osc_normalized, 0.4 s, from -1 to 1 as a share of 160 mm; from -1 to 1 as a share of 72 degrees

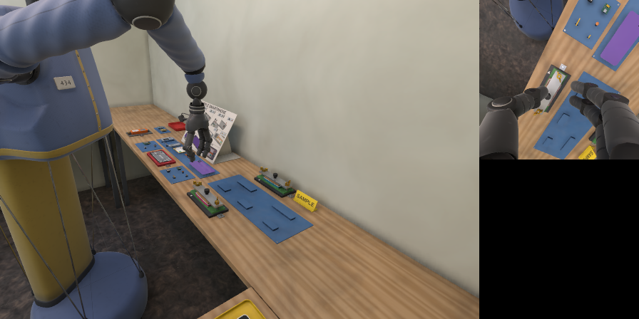R 581 87 991, -1 -1 -100, 32 95 -1, 40, tips 0 -32 177, 15 30 178, -15 31 178. Base. Camera 906 -871 1422, -14 90 -41, 98 17 5

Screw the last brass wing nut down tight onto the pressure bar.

done
